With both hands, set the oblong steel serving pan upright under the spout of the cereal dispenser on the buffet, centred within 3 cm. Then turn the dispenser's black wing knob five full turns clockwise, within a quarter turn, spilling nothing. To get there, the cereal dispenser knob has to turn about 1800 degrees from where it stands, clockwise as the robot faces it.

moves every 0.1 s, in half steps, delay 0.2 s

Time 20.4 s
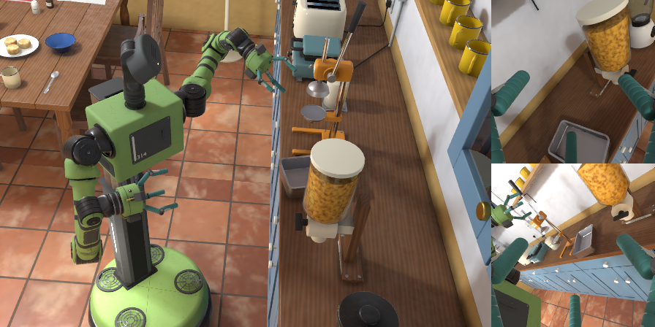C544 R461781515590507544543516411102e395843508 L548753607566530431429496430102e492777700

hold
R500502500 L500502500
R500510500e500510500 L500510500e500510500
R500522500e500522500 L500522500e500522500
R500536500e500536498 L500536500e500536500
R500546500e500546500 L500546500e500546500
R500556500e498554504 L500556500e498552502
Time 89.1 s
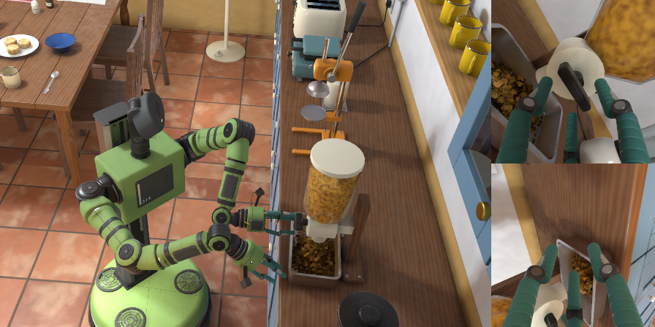C544 R542840485579560488441569458040e434835496 L555835532600500492500400500056e512788587

L419496507e454488481
L433496504e447484484
L459498503e457486489
hold
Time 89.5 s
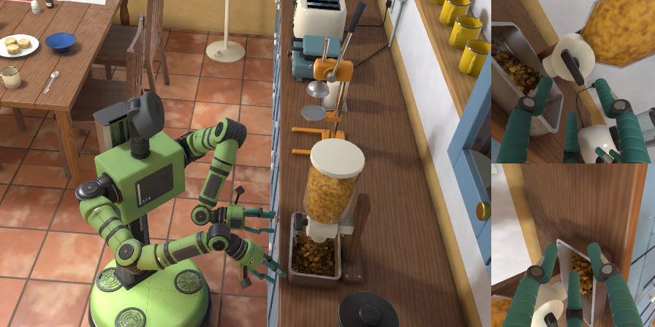C544 R542840485579560488441569458040e434835496 L538834533600500492500400500056e504786584

hold
hold
L500500500
hold
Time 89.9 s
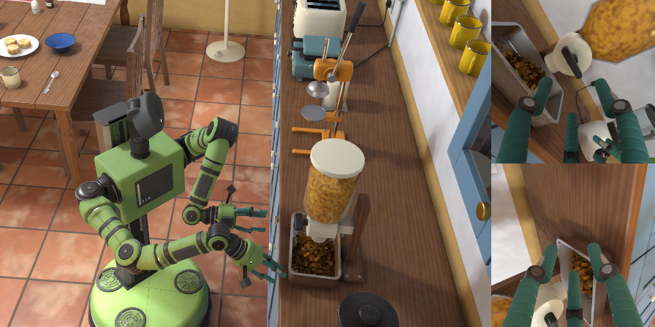C544 R542839485579560488441569458040e434835496 L533834534600500492500400500055e499785582

hold
hold
hold
hold
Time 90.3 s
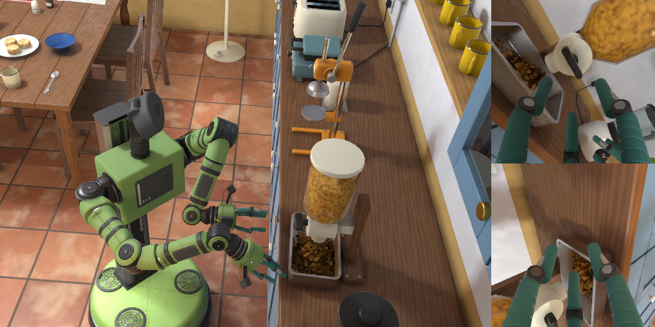C544 R542840485579560488441569458040e434835496 L533834534600500492500400500056e499785582

hold
hold
hold
hold
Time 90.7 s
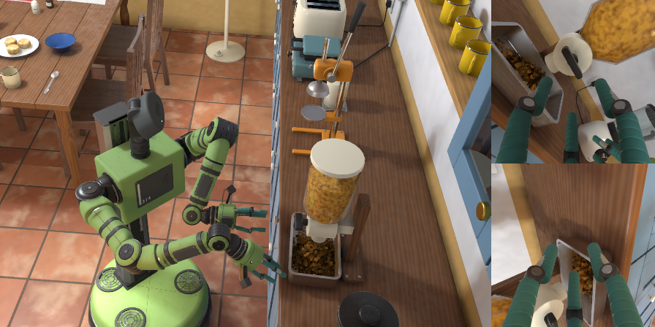C544 R542840485579560488441569458040e434835496 L533834534600500492500400500056e499785582

hold
hold
hold
hold
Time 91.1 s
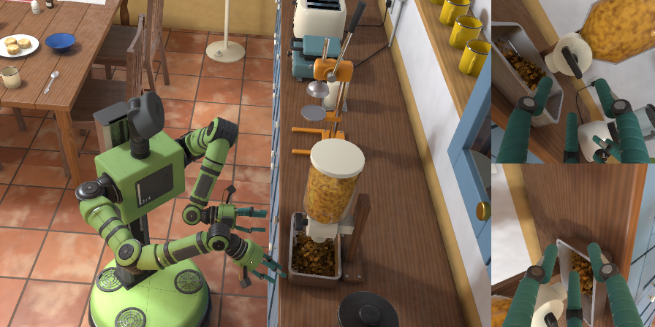C544 R542840485579560488441569458040e434835496 L533834534600500492500400500056e499785582

done
